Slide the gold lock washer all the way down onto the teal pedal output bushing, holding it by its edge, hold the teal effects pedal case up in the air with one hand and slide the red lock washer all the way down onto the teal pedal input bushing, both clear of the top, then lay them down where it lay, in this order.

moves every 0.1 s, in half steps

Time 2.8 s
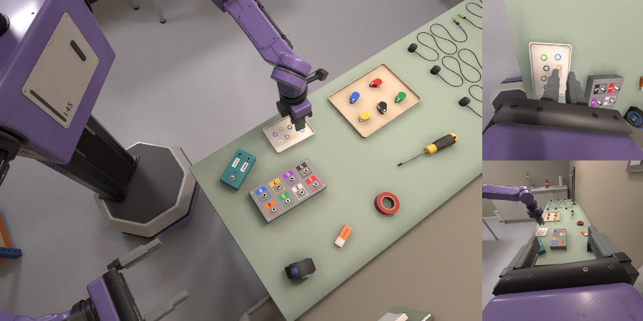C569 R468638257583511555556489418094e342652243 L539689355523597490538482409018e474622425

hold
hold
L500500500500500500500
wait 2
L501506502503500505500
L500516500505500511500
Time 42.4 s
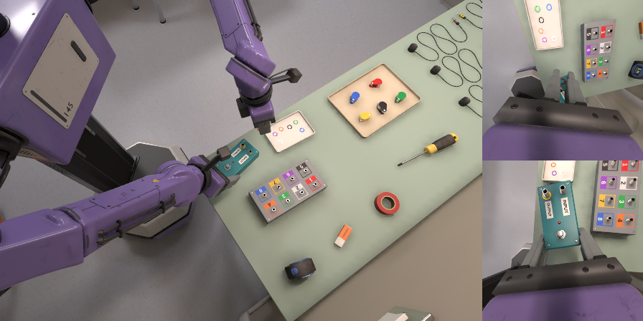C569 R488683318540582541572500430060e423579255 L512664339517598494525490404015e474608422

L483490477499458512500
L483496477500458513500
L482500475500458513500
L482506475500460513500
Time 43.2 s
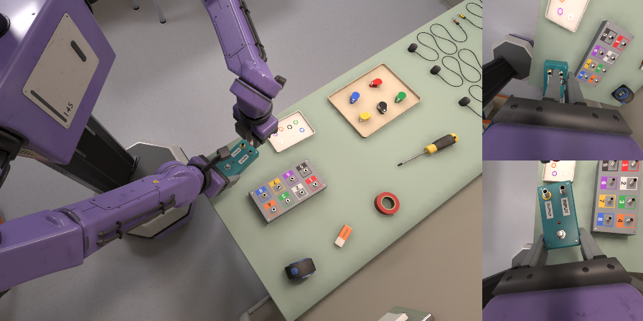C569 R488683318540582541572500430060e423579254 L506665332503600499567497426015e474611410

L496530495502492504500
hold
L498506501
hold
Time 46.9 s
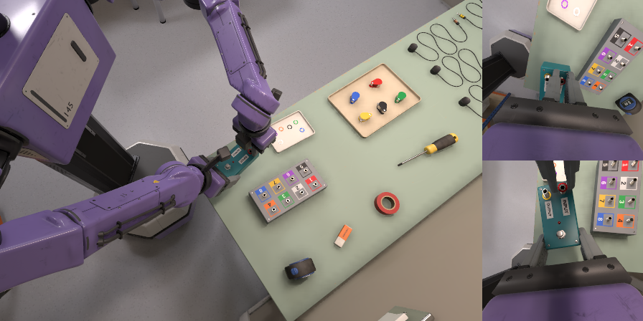C569 R488683318540582541572500430060e423579254 L505676330500600500571500430015e474616408

L501500502
hold
hold
L498500501
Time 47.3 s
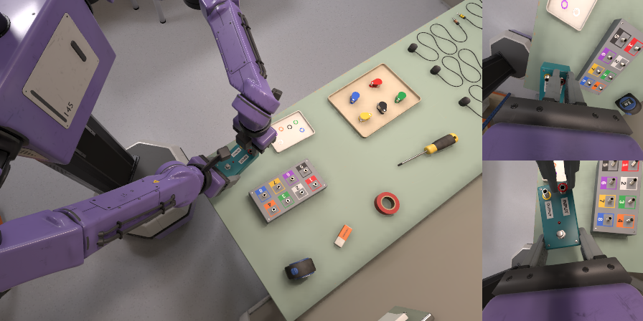C569 R488683318540582541572500430060e423579254 L506676331500600500571500430014e474616408

hold
hold
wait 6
L500500500
L500502500
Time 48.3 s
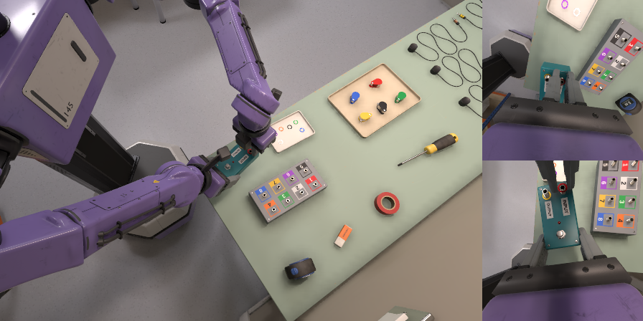C569 R488683318540582541572500430060e423579254 L505676331500600500571500430014e474616408

L500504500
L500506500
L500506500
L498506501
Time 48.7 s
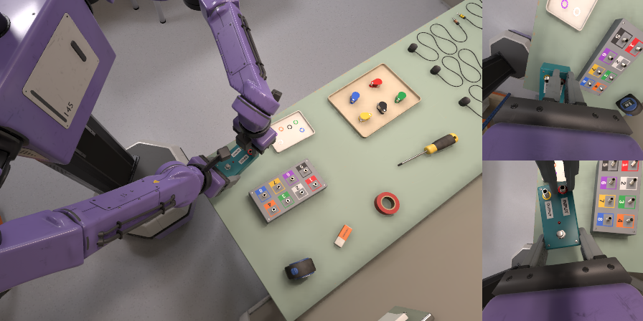C569 R488683318540582541572500430060e423579254 L506677331500600500571500430014e474617408

L498504501
L498504501
L500502500
hold
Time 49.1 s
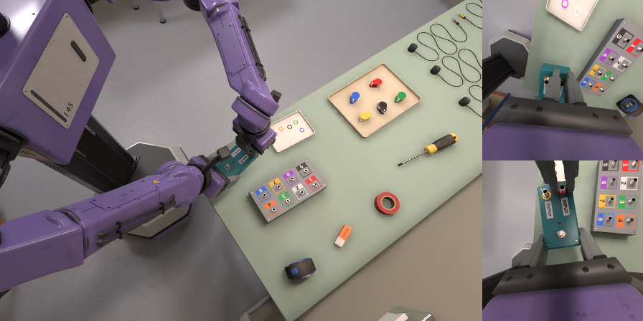C569 R488683318540582541572500430060e423579254 L505678331500600500571500430014e474617408

hold
hold
L500498500500500500510
L500498500500500500504
hold
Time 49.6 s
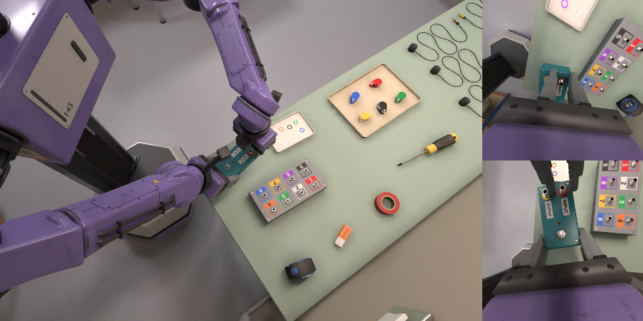C569 R488683318540582541572500430060e423579254 L506678331500600500571500430019e474617408

L498500501
hold
hold
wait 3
L501470502497500499500
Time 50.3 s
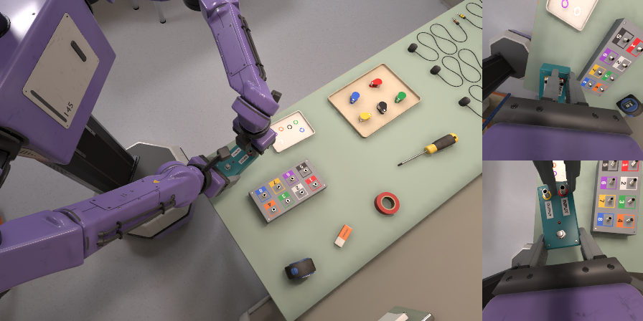C569 R488683318540582541572500430060e423579254 L505678331500600500571500430018e474617408

L503442505496500495500
L508424516489498485500
R500500500 L511428528482496475500
R503510501500490500500 L516436539476496467500
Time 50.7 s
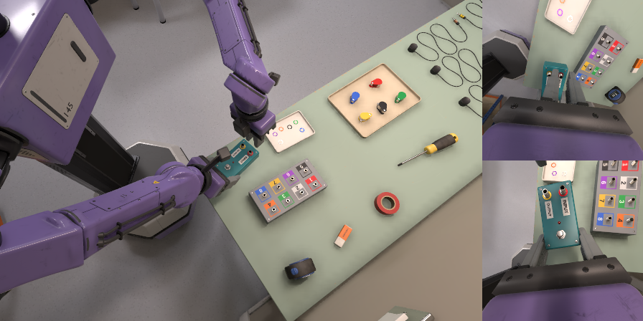C569 R488683318540582542572500430060e423579254 L507667333508600494572490431018e474612415

R506524499499478498500 L519442540473496466500
R510544493500466500500 L516454534477496469500
R512558488502462499500 L513462527481496474500
R507568488502470499500 L508474518487498482500
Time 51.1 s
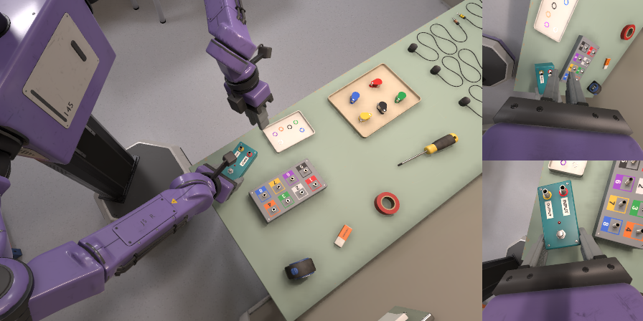C569 R490692317530582548584500446060e424595244 L510657340530593479568464437018e473611431

R504570494501482497500 L506482513490498489500
R502556499501492497500
R501538502
R500516500
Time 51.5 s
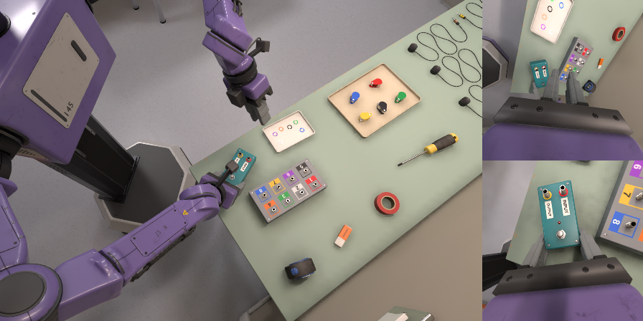C569 R491701317528582550587500451060e426606243 L510655341533591476568460438018e472612435

hold
hold
hold
hold
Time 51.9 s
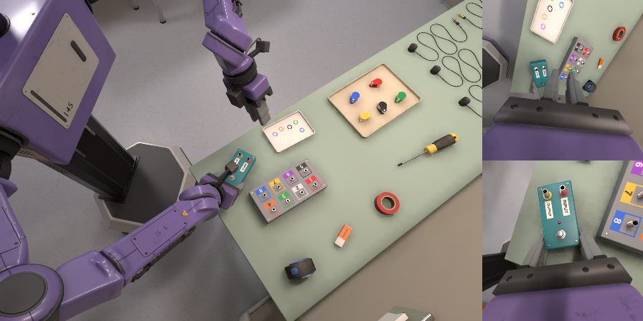C569 R491702317529582550587500451060e426606243 L510655341533591477568460438018e472612435

R500500500
R500500500500500500514
hold
hold
hold
